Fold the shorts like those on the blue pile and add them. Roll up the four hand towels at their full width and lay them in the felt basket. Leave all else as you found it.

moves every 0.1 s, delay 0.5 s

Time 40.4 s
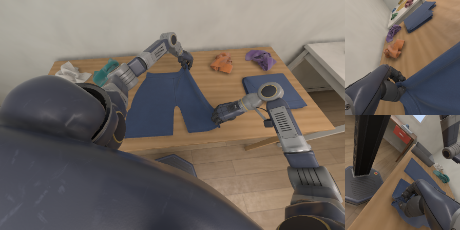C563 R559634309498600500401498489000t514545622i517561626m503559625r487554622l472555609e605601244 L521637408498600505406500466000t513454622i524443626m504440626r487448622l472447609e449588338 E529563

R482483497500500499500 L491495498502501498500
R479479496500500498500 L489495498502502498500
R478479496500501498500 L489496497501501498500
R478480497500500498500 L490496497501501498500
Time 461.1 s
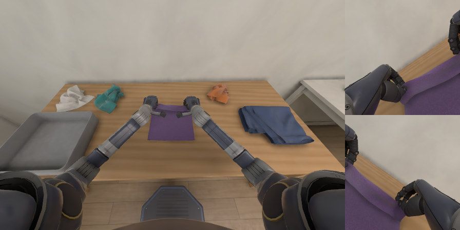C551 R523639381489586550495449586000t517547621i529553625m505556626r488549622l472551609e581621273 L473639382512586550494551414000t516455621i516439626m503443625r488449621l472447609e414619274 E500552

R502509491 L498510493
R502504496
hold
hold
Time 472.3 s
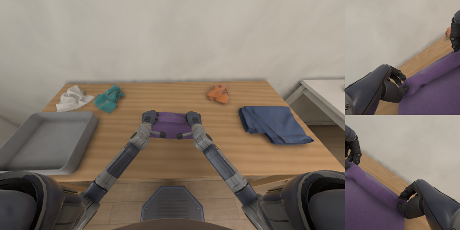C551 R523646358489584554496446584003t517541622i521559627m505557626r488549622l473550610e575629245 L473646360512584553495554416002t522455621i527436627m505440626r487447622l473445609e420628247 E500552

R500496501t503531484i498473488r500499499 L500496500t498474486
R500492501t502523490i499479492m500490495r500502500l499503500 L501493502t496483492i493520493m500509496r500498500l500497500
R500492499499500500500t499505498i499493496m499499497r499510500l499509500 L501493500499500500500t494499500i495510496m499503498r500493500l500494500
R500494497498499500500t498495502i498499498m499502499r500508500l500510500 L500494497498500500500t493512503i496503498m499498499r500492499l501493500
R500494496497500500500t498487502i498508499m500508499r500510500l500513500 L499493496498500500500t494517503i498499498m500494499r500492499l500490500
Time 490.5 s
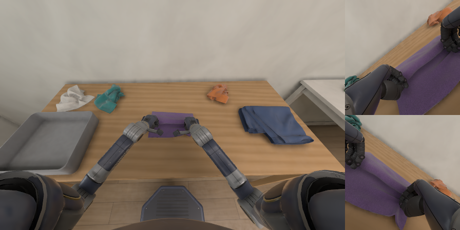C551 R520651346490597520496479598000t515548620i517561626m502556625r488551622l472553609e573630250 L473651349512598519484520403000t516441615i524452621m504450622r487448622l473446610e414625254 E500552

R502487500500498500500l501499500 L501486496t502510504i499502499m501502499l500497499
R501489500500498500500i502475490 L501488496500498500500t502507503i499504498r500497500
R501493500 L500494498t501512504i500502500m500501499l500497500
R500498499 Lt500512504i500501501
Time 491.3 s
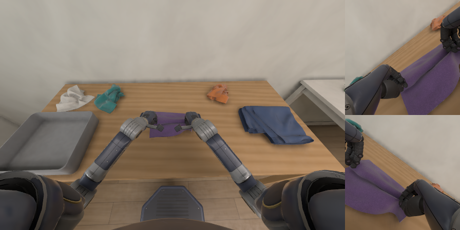C551 R520640346490597520493480598000t516548621i519561626m503556625r488551622l473553609e576628257 L473640347511597519488520403000t514441618i522448625m503450625r488449622l472448609e414625257 E500552

Li501499500
R500500499 Lt498509503i502495501m499498501
R501502498 L501501497497501500500t498514504i501493502m499493502r500496500l499496500
R501505498 L503503494494503501500t497524504i502487502m499485502r500492500l499489501
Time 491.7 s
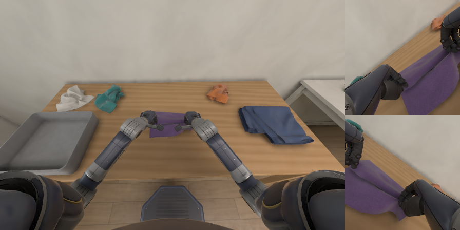C551 R520640346490598520493480598000t517548621i521561626m504555625r488550622l473552609e577628257 L473640347511598519488520403000t514444617i523447626m503452624r487449622l472447609e415625258 E500552

R501506498 L503503494493503502500t497531504i501481503m499478504r500482500l501487500
R501506498 L503503494493503501500t497516503i501494501m499492501r500496500l501497500
R501505498 L503505495t500509501i499495500m501494500r500493500l501494499
R500505498t503526485 L501509496498501500500t501509501i500489499m501491498r500491500l500488499
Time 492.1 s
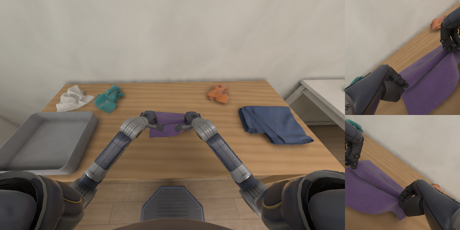C551 R520640346490597520493480598000t517548621i521561626m504555625r488550622l473552609e577628257 L473640347511598518487520403000t514446617i524448626m503453624r487449622l472447609e414625258 E500552

R500505499 L500511497t502510501i498486499m502489499r501490500
R500505499 L500511498499500501500t502499501i499495499m501500499r501500500l500499500
R500506499i499475489l500499500 L500513498499500501500t501503501i498495498m501497500r500496500l500497500
R500506499 L500515500498500500500i499498499m500498500r500497500
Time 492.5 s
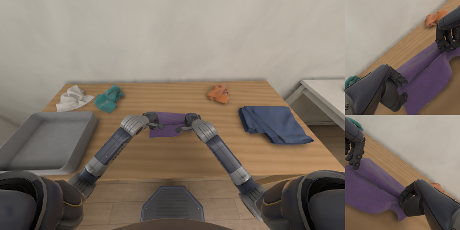C551 R521643346490597520493480598000t517548621i521561626m504555625r488550622l473552609e575628254 L474642345511599508483510402019t511471621i525438628m502437627r487437622l473437610e413623262 E500552

L500512503498500500500t501507501i499493499m500492500r500491500l500492500
R500500499 L500506504t501505501
L500503503i499497499
L500503500t501501501
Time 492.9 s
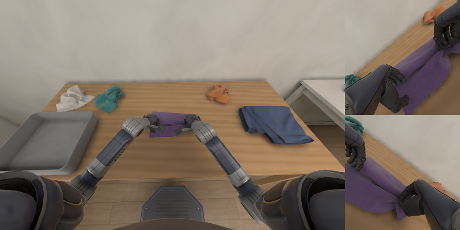C551 R521645345490597520493479598000t517548621i521561627m503555625r488550622l473552609e575629253 L475647344510599506482508402033t513477622i523429628m504430626r488431622l472428609e414624261 E500552

L500503499t501500501
Lm500499500
Lt502500501m500499500
hold
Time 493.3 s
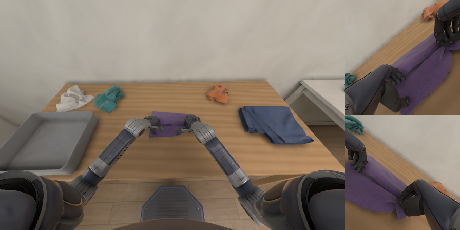C551 R521647346490598520493480598000t517548621i520561626m503555625r488550622l473552609e574629251 L474651345510599504482505402045t514483623i522423626m504424626r488423622l472421609e415624260 E500552

hold
Lm500498500
Lt501497500i500502500m500501500r500507500l500506500
L501503500t501491499i500505499m500503499
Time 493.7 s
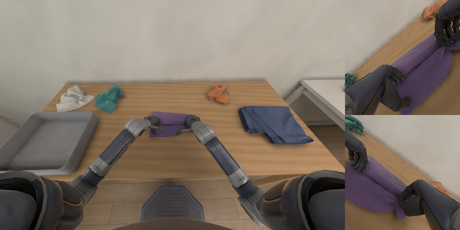C551 R521647346490597520493479598000t517548621i520561626m503555625r488550622l473551609e574629252 L474652345510599504482506402045t514483624i521423626m504423625r488422622l472420609e415624261 E500552

L501503501t502482497i499510499m500505499
L500503502t503471492i499515497m500508498l500503500
L500502502501500500500t503468489i499517496m500510498r500503500l500503500
L500501502t502479493m500510499r500505500l500506500
L500500501501500500500t500492498m500508499r500506500l500507500
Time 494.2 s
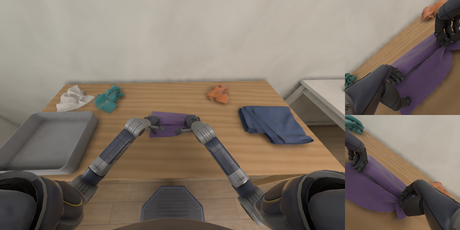C551 R521647346490597520493480598000t517548621i520561626m503555625r488550622l473551609e574629252 L474652345510599504482505402045t514483624i521424626m504423625r488425622l472423609e414624261 E500552

L500500501502500500500t500498500i500506499m500505500r500506500l500507500
L500500501t499500501i500506499r500506500l500505500
L500500501501499499500t499504503i500504500m500501501l500504500
L500500501501499499500t499500501i500506499m500502500r500503500
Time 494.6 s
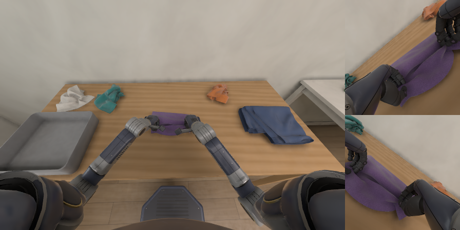C551 R521647346490598520493480598000t517548621i520561626m503555625r488550622l473551609e574629252 L475652346510599504482506402008t517457618i520438623m504431623r488430622l472427609e414624261 E500552

L500500501502500500500r500503499l500503500
L500501502502500500500t500492497i500508498m500504499r500503499e498499500
L500500502502500499500l501502500
L499500501502500499500t501484493i500512496m501505499r500502500
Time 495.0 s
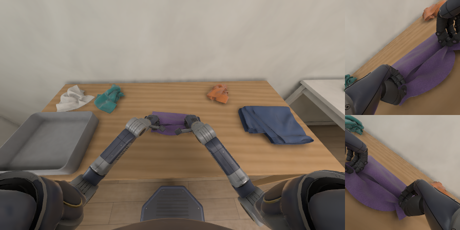C551 R521647346490597520493480598000t517548621i520561626m503555625r488550622l473551609e574629252 L475652347510599506482508402002t517455618i520438624m504438623r488437622l472435609e415624261 E500552

L500500501503500500500t502481491i500514495m501505499l500502500
L500500501503499500500t502478489i500517494m500506499r500502500
L500500501504499499500t502477488i499518493m500506498r500502500l500502500
L500500501504500499500t502477488m500506498r500502500l500502500
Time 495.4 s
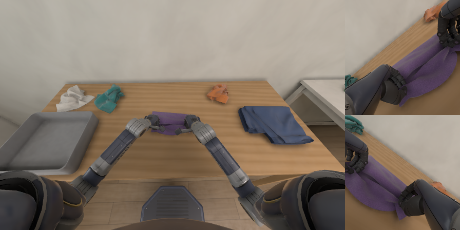C551 R521647346490597520493480598000t517548621i520561626m503555625r488550622l473551609e574629252 L475652349510599509483511402002t517457620i520440624m504441623r488441621l472439609e415624261 E500552

Lt502478489i498518493m500506498r500503500l500502500
Lt501480490i499517494l500502500
Lt502478489i499519493m500507498
Lt502475487i499521492m501508497l500502500
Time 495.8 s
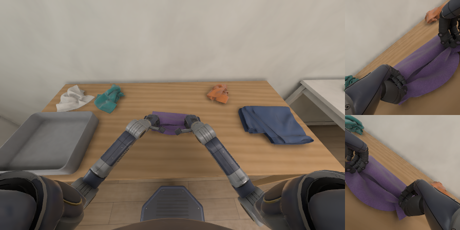C551 R521647346490597520493480598000t517548621i520561626m503555625r488550622l473551609e574629252 L475652349511599512483514402000t518456620i522440625m504443623r488443621l472441609e415625259 E500552

Lt502474486r500502500
Li498522491
Lt502474486m500509497l500501500
hold
Lm501509496r500501500
Lt504474485i499523490r500502500l501501500
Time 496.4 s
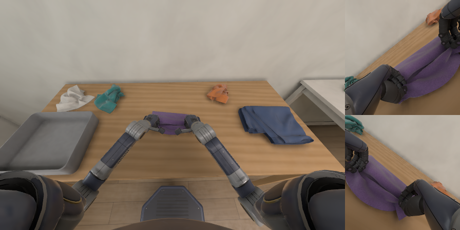C551 R521647346490597520493480598000t517548621i520561626m503555625r488550622l473551609e574629252 L475652350512598516483518403000t517456621i521440625m504444624r488446621l472444609e416626257 E500552

hold
L500501499
Lt503473485i494520491
hold
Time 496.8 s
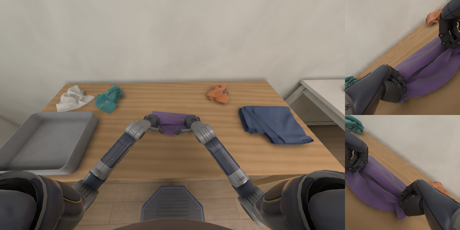C551 R521647346490597520493480598000t517548621i520561626m503555625r488550622l473551609e574629252 L475652350512598516483518403000t516455621i520440626m503444624r488447622l472446609e416626257 E500552

L500498499
R500498499 L500493498t505474485i498521491m500510496
R500497499 L500489498
R500496499 L500487498l500501500
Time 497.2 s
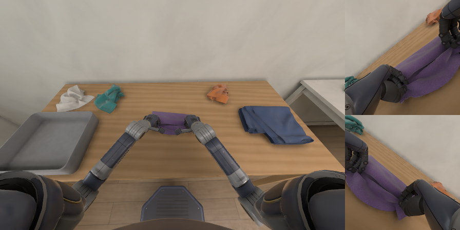C551 R521647346490597520493480598000t517548621i520561626m503555625r488550622l473551609e574629252 L475652350512598516483518403000t517455621i527444625m505444624r488448622l473446609e416626257 E500552

R501495499 L500487497t503473485i491516493r500501500
R501492500500499500500 L500486496501499500500m502510495
R501489501499498500500 L500486496501498500500l500501500
R500488502499498500500 L500486496500498500500i492518492m502511496r500501500l500501500
